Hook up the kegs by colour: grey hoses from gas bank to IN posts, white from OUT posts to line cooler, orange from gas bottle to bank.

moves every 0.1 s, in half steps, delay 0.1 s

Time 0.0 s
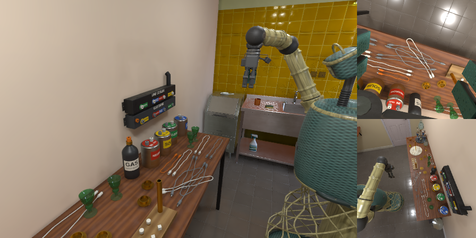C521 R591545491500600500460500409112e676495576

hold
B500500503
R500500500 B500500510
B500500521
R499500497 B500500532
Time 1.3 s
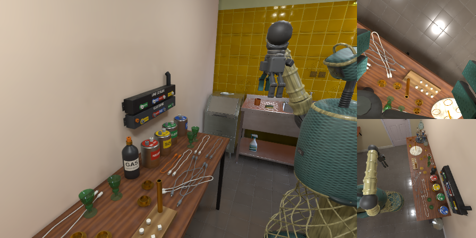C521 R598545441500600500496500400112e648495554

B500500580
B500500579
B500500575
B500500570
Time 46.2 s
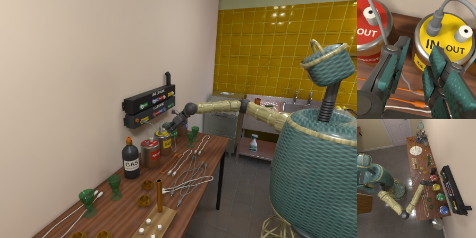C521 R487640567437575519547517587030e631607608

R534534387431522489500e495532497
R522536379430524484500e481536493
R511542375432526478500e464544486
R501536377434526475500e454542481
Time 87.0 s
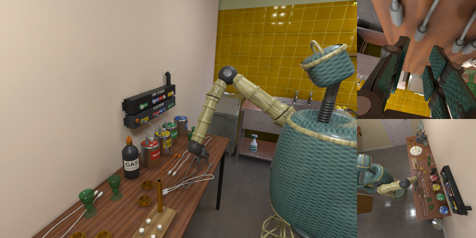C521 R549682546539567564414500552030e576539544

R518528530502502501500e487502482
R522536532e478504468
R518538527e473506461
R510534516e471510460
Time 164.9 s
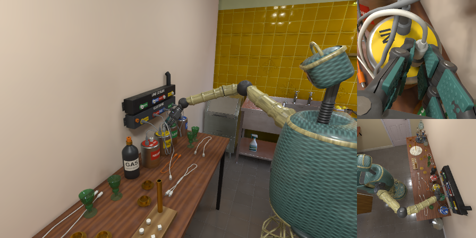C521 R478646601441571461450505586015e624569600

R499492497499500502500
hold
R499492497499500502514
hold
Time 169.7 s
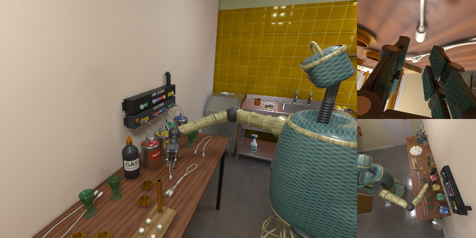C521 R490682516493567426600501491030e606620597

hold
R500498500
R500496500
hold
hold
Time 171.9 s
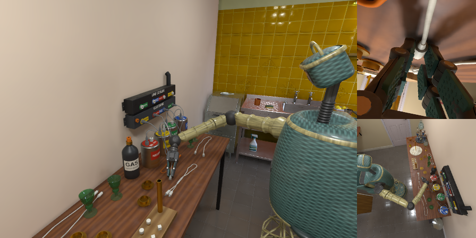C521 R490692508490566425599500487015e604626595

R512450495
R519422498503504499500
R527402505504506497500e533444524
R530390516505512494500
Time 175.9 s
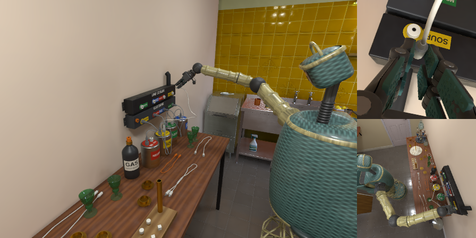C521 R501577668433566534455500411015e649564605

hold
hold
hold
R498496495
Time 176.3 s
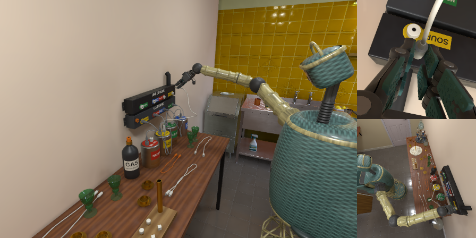C521 R501578668433566534455500411015e649565605

R498498495
hold
hold
hold
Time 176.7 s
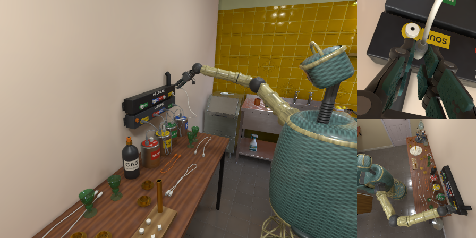C521 R501577668433566534455500411015e649564605

hold
R499500497
R501518503
R500540509
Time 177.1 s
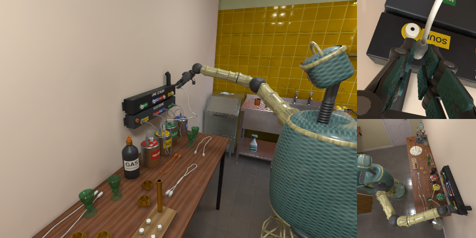C521 R500578668433566534455500411015e649565605

R501554516500502500500
R500558518
R494544515
R487526511
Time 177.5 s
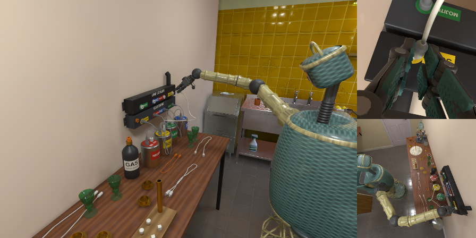C521 R500590672433566534454500411015e650568607

R483510507e480510499
R483500502e480508499
R487498504
R487498503
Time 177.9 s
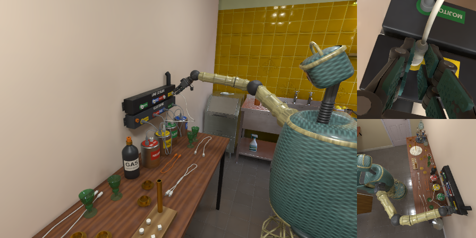C521 R497592673433566534454500411015e646570607

R485498503502500501500
R483498502503500504500
R484500501
R487500503
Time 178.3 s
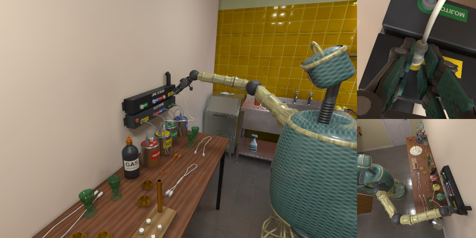C521 R496592674434566535454500411015e643570606

hold
hold
hold
hold
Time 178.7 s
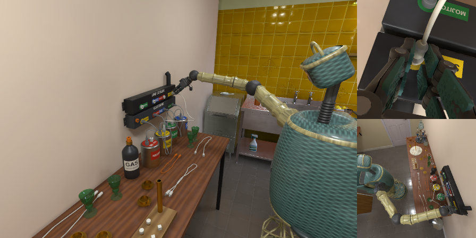C521 R495592674433566535454500411015e643570606

hold
R481500502501498503500
R473502504503496504500
R465504507
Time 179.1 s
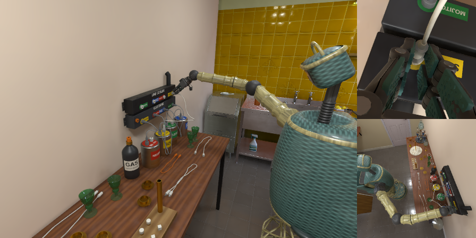C521 R495592675433566534454500411015e642570606

R460504508505496507500
hold
R462508508
hold
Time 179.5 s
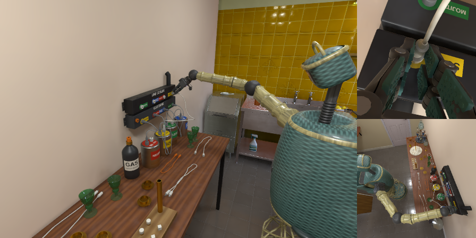C521 R494592675433566533456501410016e639570605

hold
R461508505505494512500
R457508505510490516500
R459508506508492515500
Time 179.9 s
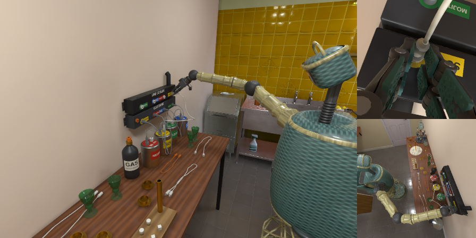C521 R493592675431565533457501410016e639571605

hold
R465506502
hold
hold
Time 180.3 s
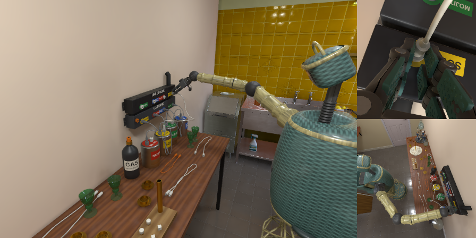C521 R493592676429562533459501409015e640572606

R475504501502498505500
R485502499501500503500
R495500497500500500500
R500498496
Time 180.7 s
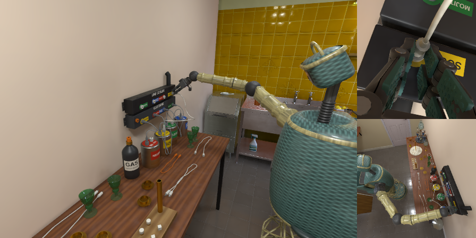C521 R493592676429562533459501409015e641571606

R501498494
R503496495498500499500
hold
R505496496
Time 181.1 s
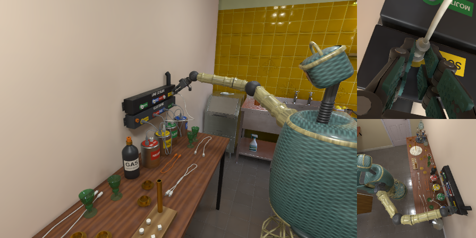C521 R493592676429562533459501409015e642571606

R505498496499500497514
hold
R502496496500500500500
hold
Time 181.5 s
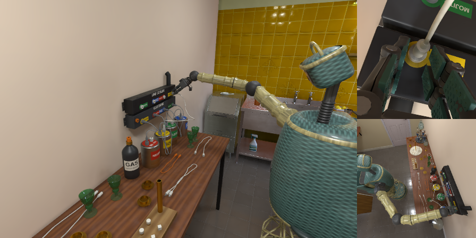C521 R494592676430563533458501409030e643571606

R496500495e496508503
hold
hold
hold
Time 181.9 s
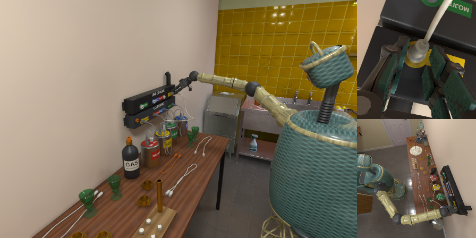C521 R493592675429563533458501409030e643572607

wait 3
R501498498
hold
R501496498
hold
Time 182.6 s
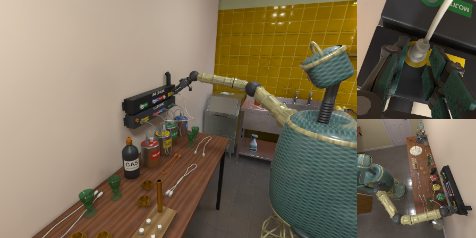C521 R494592675429563533458501409030e643572607

hold
hold
R516484490
R534470477
R547460448501496498500
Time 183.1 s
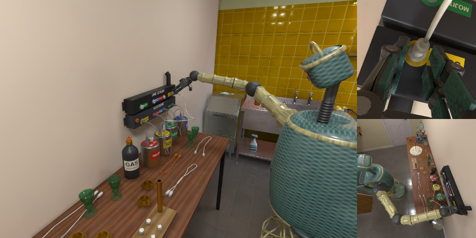C521 R495591675429563533458501409030e644572607

R550462420499494497500
R542472398498490495500e570492505
R533482384499486493500e559498503
R526492376499482493500e550500503
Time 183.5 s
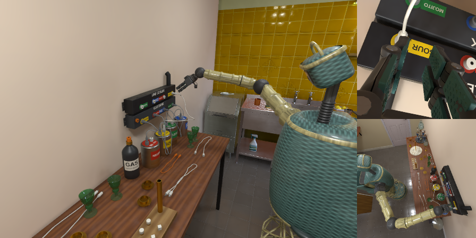C521 R505583660429564530462502407030e659568608

R524496375497478492500e542500501
R518504374497476492500e531502500
R512512373498474490500e520504501
R505524377498474490500
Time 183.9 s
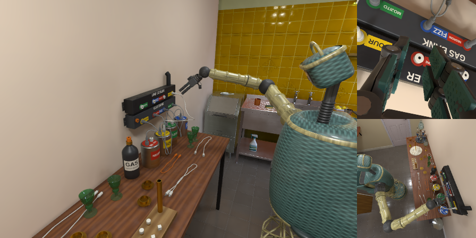C521 R511583633429567520476504403030e669568608

R502536379497474492500
R497546379497474494500
R493552384498474495500e489510503
R486558387498472495500e482514504
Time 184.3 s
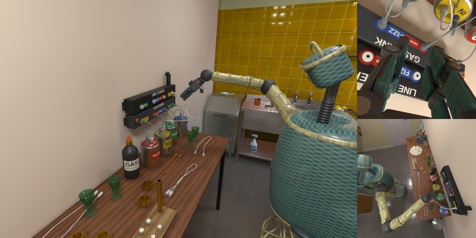C521 R512590608430571507494504400030e671569609

R482564392498472495500e476512503
R482568392498472495500e470510502
R483568394497472496500e465510502
R481568393497474496500e463510501
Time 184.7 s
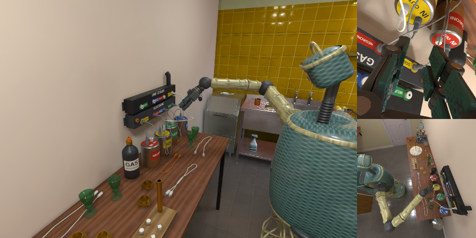C521 R509603584433574493514504401030e666571609

R480568395496474498500e457512500
R481570393498472499500e454516501
R483566394498474499500e451514499
R483568394496474498500e449514498
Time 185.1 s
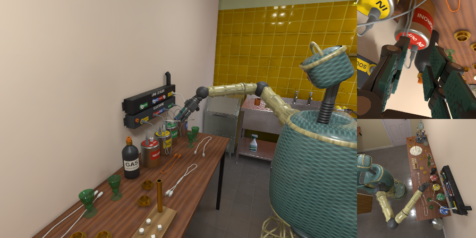C521 R506618562437575479533502406030e657573609

R483568394497474501500e439520496
R482568396496474503500
R482568396496474503500
R484568397496474503500
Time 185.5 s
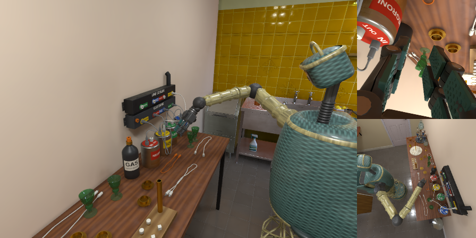C521 R502632539442574466550501414030e645577608

R484568397496474503500e429534488
R484568397496474503500e428542487
R482568396495474504500e423542483
R482566396495476504500e426544482
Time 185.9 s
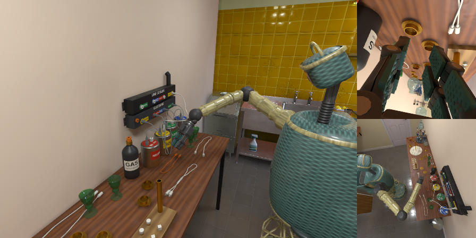C521 R499647517448572454566500425030e629583605

R483568399495478504500
R484572400495478504500
R484574404495480504500e427554471
R485576416495488504500e434548470
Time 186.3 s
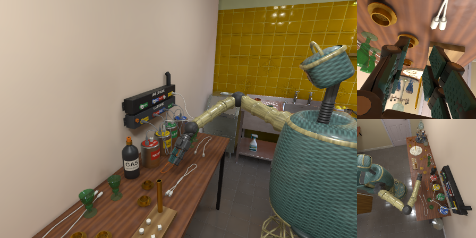C521 R496662494455569443578500438030e612592600

R488574433498492504500e441538470
R493564461499496502500e464532482
R498550486
R500526500499500502500
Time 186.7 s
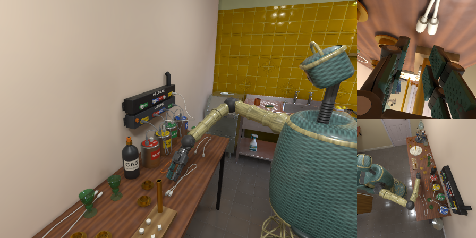C521 R493678480459567439583500444030e600601594

hold
R500500500
hold
hold
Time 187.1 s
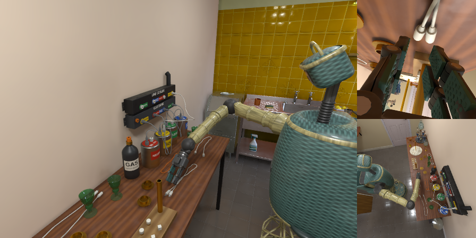C521 R493681480458567438583500444030e600603594

hold
R499502502
R499502502
hold
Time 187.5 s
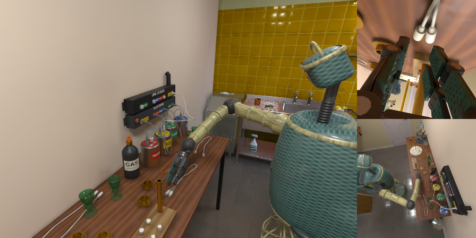C521 R493681480458567438583500444030e600603594

hold
R486506484501500498500
R470514466504500497500
R460518452505500496500e441494458
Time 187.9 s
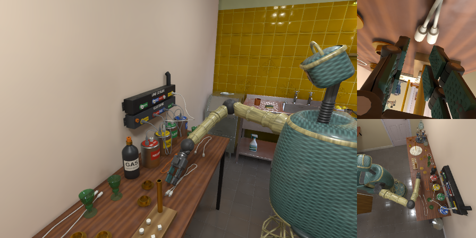C521 R491682478459567439583500444030e598603593

R456520450505502498500e440498455
R463524458504502497500e449502460
R472528472e458502465
R485534485503500499500e473512482
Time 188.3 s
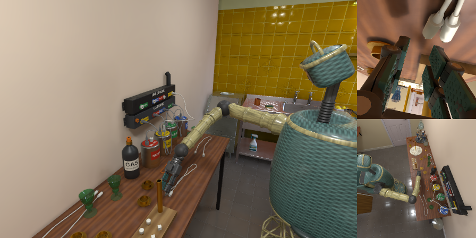C521 R483688468460570441583499444030e586603583

R497526494
R513516493
R521506490
R517506502
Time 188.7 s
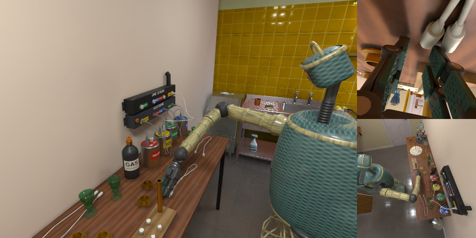C521 R483692466460570441582500443029e583605580

R511504517
R511504526
R514504530e527510523
R514502525
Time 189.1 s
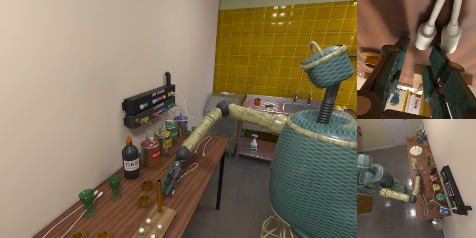C521 R486692470460570441582500443030e585603582

R514500521
R510500512
hold
hold
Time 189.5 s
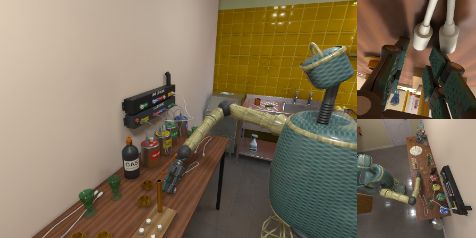C521 R488692473460570441583500443030e589604586

R498500499500500500470
hold
hold
hold
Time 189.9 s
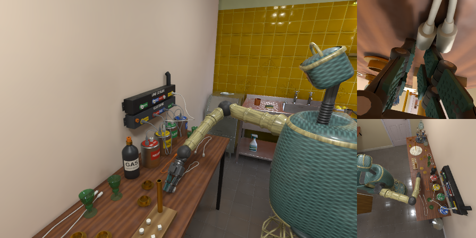C521 R488692473460570441582500443014e589604586

hold
hold
R501500498500500500516
hold
